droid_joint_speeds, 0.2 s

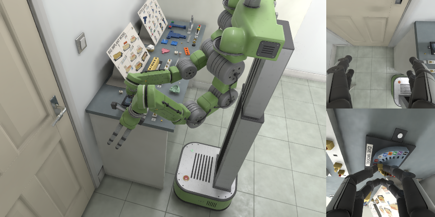R joints -34 29 16 49 107 124 153, 567 -16 49, 18 -47 -86, 96 26 6, 7, tips 18 -11 146, 18 11 146, -18 4 146, -18 -7 146. L joints 47 -11 74 77 128 165 163, 442 460 298, 46 0 -89, 0 -100 0, 126, tips 18 74 147, 18 -74 147, -18 -74 147, -18 74 147. Torso joints 737. Base. Camera 134 1037 1085, 16 -68 -71, -97 -26 3

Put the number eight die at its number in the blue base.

[0.00, -0.01, 0.03, 0.01, -0.02, 0.03, -0.03, 1.00, -0.001, -0.018, 0.007, 0.000, 0.024, 0.012, 0.000, 0.021, 0.013, 0.000, -0.022, 0.012, 0.00, 0.00, 0.00, 0.00, 0.00, 0.00, 0.00, 0.00, 0.000, 0.000, 0.000, 0.000, 0.000, 0.000, 0.000, 0.000, 0.000, 0.000, 0.000, 0.000, 0.000, 0.000, 0.000, 0.00]
